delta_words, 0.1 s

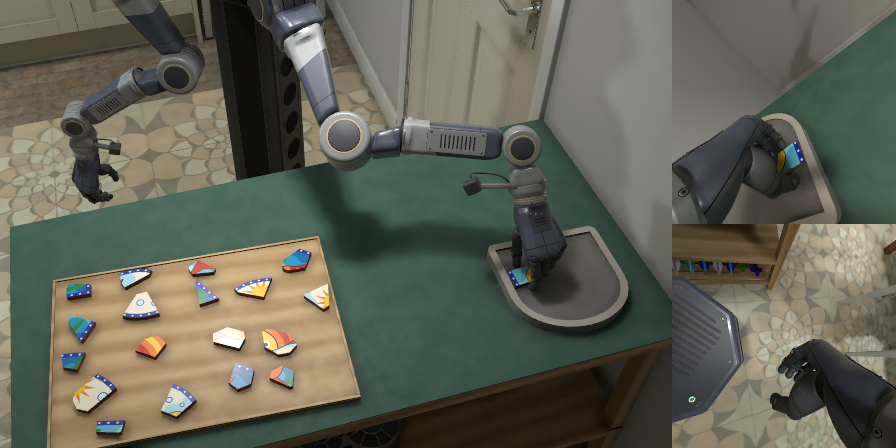R -599 1440 1461, 27 83 49, -40 56 -72, 32, tips 15 23 124, 21 70 125, 4 70 125, -12 70 122, -28 73 109. L 325 1133 917, 0 100 -1, -32 0 95, 26, tips 15 -17 124, 15 -75 125, 6 -43 71, -10 -41 62, -22 -40 56. Base. Camera 1984, -1 74 68, 100 2 0

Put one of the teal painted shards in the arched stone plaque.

R close 1t500499500i500500500m500500500r500500500l500500500 L right 0 open 1t500501500i500500500m499499502r500500502l500499501 B500500500
